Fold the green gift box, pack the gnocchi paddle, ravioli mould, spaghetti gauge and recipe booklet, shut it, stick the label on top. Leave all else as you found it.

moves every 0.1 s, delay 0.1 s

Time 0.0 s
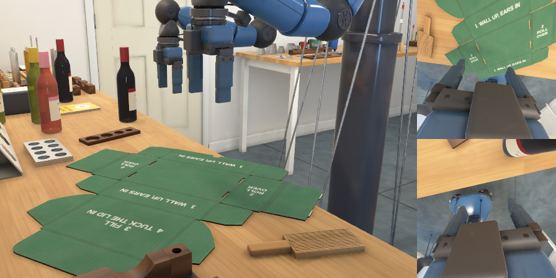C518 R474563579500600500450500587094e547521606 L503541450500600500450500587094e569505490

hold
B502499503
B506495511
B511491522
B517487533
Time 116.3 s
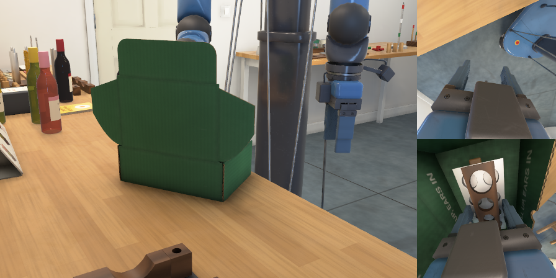C518 R492582466500600500543500590068e494518546 L567565450500600500501500600072e591522525

R495462502498501500500 L499476498491500502500
R490453505495502501500 L499472499490500503500
R484452508493502502500 L500473499491500503500
R480453510491503503500 L500483499494500502500
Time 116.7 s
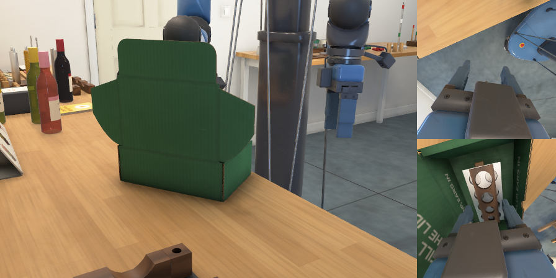C518 R489569467499600496544504590068e493518549 L567557449497599490501510599072e592522528

R477454511490505503500
R474455511489505503500
R473456511489505504500
R472457513488505504500
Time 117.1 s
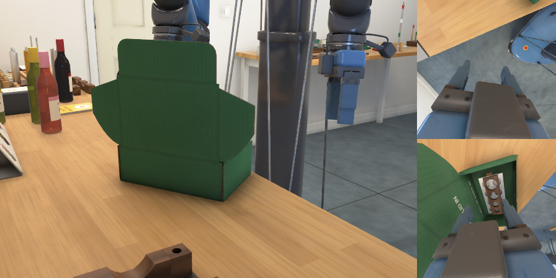C518 R479548471494598480549520585068e492520557 L567553449495599484500516599072e592522530

R471457514487505504500
R471457514487505504500
R471457513487505504500
R472459512488505504500
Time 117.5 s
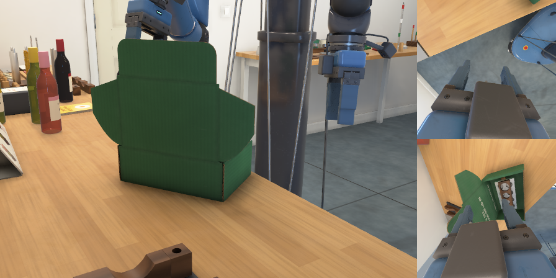C518 R467529477487592462553539575068e491521562 L567553449495599484500516599072e592522530

R475464511489505504500
R485478507
R496493502
hold
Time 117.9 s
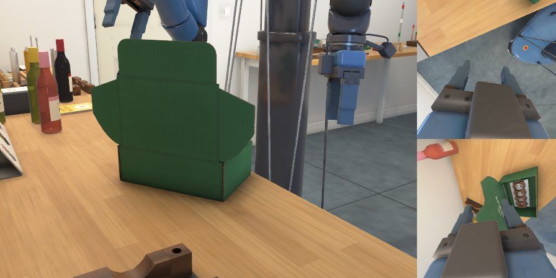C518 R457514482480584450556552565068e490521563 L567553449495599484500516599072e592522530

hold
hold
R500500500499500500500
hold
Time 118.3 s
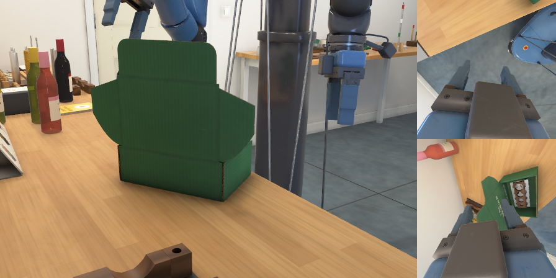C518 R457514482480584450555552565068e490521563 L567553449495599484500516599072e592522530

hold
B500500499
B498498497
B495493493
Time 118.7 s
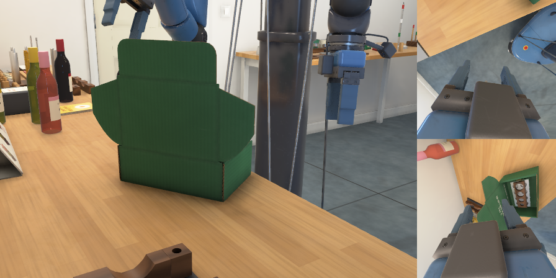C518 R457514482480584449556552565068e490521563 L567553449495599484500516599072e592522530

B491487487
R498499503500500500500 B488482482
B485477477
B482473473
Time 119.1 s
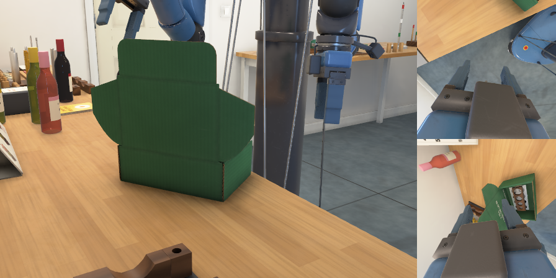C518 R451514490477584451558552563068e487521571 L560553453494599485504515599072e588522534

B479469469
L500499501 B477466466
B475464463
B473462461
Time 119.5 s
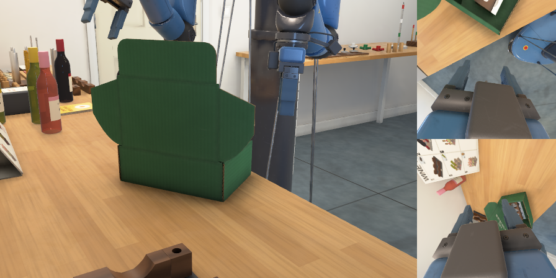C518 R436514515473584453564552557068e480521592 L541553468493599485513515598072e577522545

B472460459
B471458458
B470458457
B470459457
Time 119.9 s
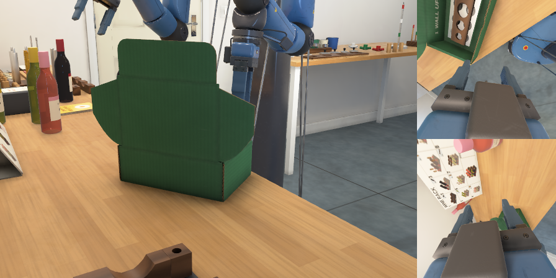C518 R421514550467584457570552548068e474521620 L519553490491599486526515595072e564522562

B472460458
B473461460
B474462462
B476465465
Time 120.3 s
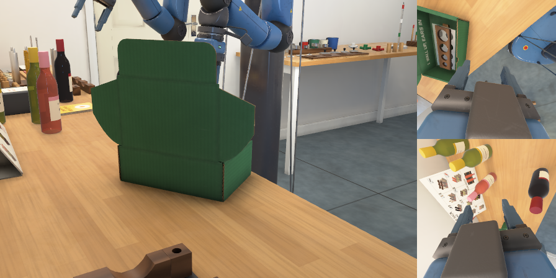C518 R410514588462584461576552539068e472521650 L499552515489599487538516591072e554522580

B479468468
R501500499 B481472471
B483476475
B487481480
